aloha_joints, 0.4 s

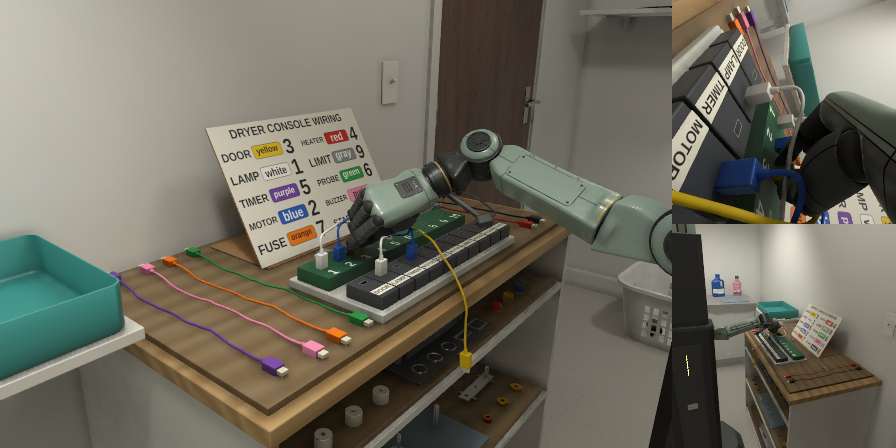R joints 98 11 96 49 -69 -99, 155 -595 919, 6 -64 -77, 96 -18 22, 0, tips 9 46 146, 22 73 151, 8 54 75, -14 52 68. Torso joints 697. Base. Camera 884 -50 1267, -73 -60 -32, -63 77 0
[1.709, 0.184, 1.672, 0.859, -1.199, -1.726, 0.00, 0.009, 0.046, 0.146, 0.022, 0.073, 0.151, 0.008, 0.054, 0.075, -0.014, 0.052, 0.068, 0.697, 0.000, 0.000, 0.000]

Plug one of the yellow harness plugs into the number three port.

[1.714, 0.191, 1.605, 0.880, -1.173, -1.766, 0.00, 0.024, 0.075, 0.134, 0.027, 0.037, 0.135, 0.008, 0.054, 0.075, -0.014, 0.052, 0.068, 0.696, 0.000, 0.000, 0.000]
